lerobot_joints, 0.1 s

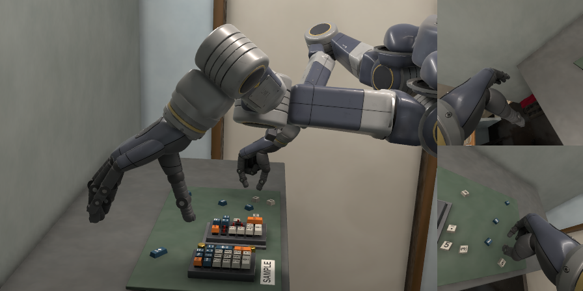R joints 53 96 -118 125 39 -73 112, 416 -226 64, 0 0 -100, 91 -41 0, 12, tips 15 28 124, 15 66 126, 7 44 74, -10 41 66, -22 39 59. L joints 5 96 70 74 -54 -101 -70, 522 481 288, 0 0 -100, -100 0 0, 96, tips 15 12 123, 21 -106 124, 4 -106 125, -13 -107 122, -28 -104 102. Torso joints 581. Base. Camera 344 1189 607, 11 -95 -30, -99 -12 2
{"right_j1.pos": 53.2, "right_j2.pos": 96.0, "right_j3.pos": -118.3, "right_j4.pos": 125.2, "right_j5.pos": 39.1, "right_j6.pos": -73.2, "right_j7.pos": 112.2, "right_grip.pos": 12, "right_thumb_x.pos": 15.1, "right_thumb_y.pos": 27.9, "right_thumb_z.pos": 124.1, "right_index_x.pos": 15.4, "right_index_y.pos": 65.5, "right_index_z.pos": 125.6, "right_middle_x.pos": 6.5, "right_middle_y.pos": 43.8, "right_middle_z.pos": 74.2, "right_ring_x.pos": -9.7, "right_ring_y.pos": 40.6, "right_ring_z.pos": 66.0, "right_little_x.pos": -21.7, "right_little_y.pos": 38.9, "right_little_z.pos": 59.4, "left_j1.pos": 4.9, "left_j2.pos": 96.4, "left_j3.pos": 69.7, "left_j4.pos": 74.3, "left_j5.pos": -53.6, "left_j6.pos": -101.3, "left_j7.pos": -69.7, "left_grip.pos": 100, "left_thumb_x.pos": 15.1, "left_thumb_y.pos": 12.0, "left_thumb_z.pos": 123.1, "left_index_x.pos": 21.1, "left_index_y.pos": -105.7, "left_index_z.pos": 124.2, "left_middle_x.pos": 4.0, "left_middle_y.pos": -106.2, "left_middle_z.pos": 125.3, "left_ring_x.pos": -12.5, "left_ring_y.pos": -106.9, "left_ring_z.pos": 121.5, "left_little_x.pos": -28.1, "left_little_y.pos": -104.4, "left_little_z.pos": 102.2, "t1.pos": 580.9, "forward.pos": 0.0, "left.pos": 0.0, "turn_left.pos": 0.0}

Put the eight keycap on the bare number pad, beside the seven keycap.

{"right_j1.pos": 56.6, "right_j2.pos": 95.1, "right_j3.pos": -120.2, "right_j4.pos": 125.4, "right_j5.pos": 37.1, "right_j6.pos": -73.1, "right_j7.pos": 113.6, "right_grip.pos": 12, "right_thumb_x.pos": 15.2, "right_thumb_y.pos": 27.6, "right_thumb_z.pos": 124.1, "right_index_x.pos": 15.3, "right_index_y.pos": 65.2, "right_index_z.pos": 125.5, "right_middle_x.pos": 6.5, "right_middle_y.pos": 43.8, "right_middle_z.pos": 73.6, "right_ring_x.pos": -9.7, "right_ring_y.pos": 40.6, "right_ring_z.pos": 66.2, "right_little_x.pos": -21.4, "right_little_y.pos": 38.9, "right_little_z.pos": 58.7, "left_j1.pos": 4.9, "left_j2.pos": 96.3, "left_j3.pos": 69.8, "left_j4.pos": 74.3, "left_j5.pos": -53.6, "left_j6.pos": -101.2, "left_j7.pos": -69.7, "left_grip.pos": 100, "left_thumb_x.pos": 15.1, "left_thumb_y.pos": 12.0, "left_thumb_z.pos": 123.1, "left_index_x.pos": 21.1, "left_index_y.pos": -105.7, "left_index_z.pos": 124.2, "left_middle_x.pos": 4.0, "left_middle_y.pos": -106.2, "left_middle_z.pos": 125.3, "left_ring_x.pos": -12.5, "left_ring_y.pos": -106.9, "left_ring_z.pos": 121.5, "left_little_x.pos": -28.1, "left_little_y.pos": -104.4, "left_little_z.pos": 102.2, "t1.pos": 581.3, "forward.pos": -0.1, "left.pos": 0.0, "turn_left.pos": 0.0}
